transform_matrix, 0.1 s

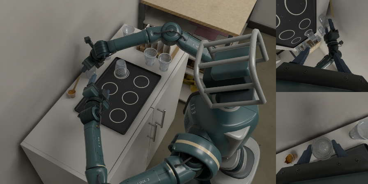R 685 -68 878, 48 -10 -87, -17 -99 2, 63. L 515 78 995, 39 -87 -31, 64 1 77, 80. Base. Camera 26 707 2002, 27 -54 -80, -88 -48 3
right matrix: 0.858 -0.171 0.485 0.685 -0.141 -0.985 -0.099 -0.068 0.495 0.017 -0.869 0.878; gripper: 0.063
left matrix: 0.661 0.642 0.388 0.515 0.499 0.009 -0.866 0.078 -0.560 0.767 -0.314 0.995; gripper: 0.080
base: 0.000 0.000 0.000

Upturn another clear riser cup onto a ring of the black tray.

right matrix: 0.858 -0.172 0.484 0.685 -0.142 -0.985 -0.098 -0.068 0.494 0.015 -0.869 0.881; gripper: 0.062
left gripper: 0.077
